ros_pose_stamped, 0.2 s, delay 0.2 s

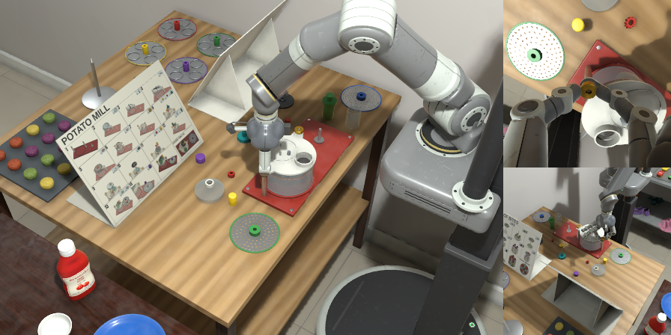R 477 166 141, 0 0 -100, 51 -86 0, 20, tips 0 -20 176, 30 126 156, 0 23 179, -30 128 154. Camera -149 1188 1373, 38 -58 -72, -84 -55 0
pose: {position: {x: 0.4766, y: 0.1662, z: 0.1409}, orientation: {x: -0.964, y: -0.265, z: 0.002, w: 0.002}}
gripper: {position: 0.0201}
thumb: {thumb_x: 0.0000, thumb_y: -0.0205, thumb_z: 0.1757}
index: {index_x: 0.0303, index_y: 0.1259, index_z: 0.1555}
middle: {middle_x: 0.0000, middle_y: 0.0229, middle_z: 0.1788}
ring: {ring_x: -0.0303, ring_y: 0.1283, ring_z: 0.1535}

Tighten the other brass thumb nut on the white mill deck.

pose: {position: {x: 0.4788, y: 0.1650, z: 0.1419}, orientation: {x: -0.982, y: 0.189, z: 0.000, w: -0.001}}
gripper: {position: 0.0054}
thumb: {thumb_x: 0.0000, thumb_y: -0.0097, thumb_z: 0.1714}
middle: {middle_x: 0.0000, middle_y: 0.0139, middle_z: 0.1761}
ring: {ring_x: -0.0303, ring_y: 0.1290, ring_z: 0.1528}
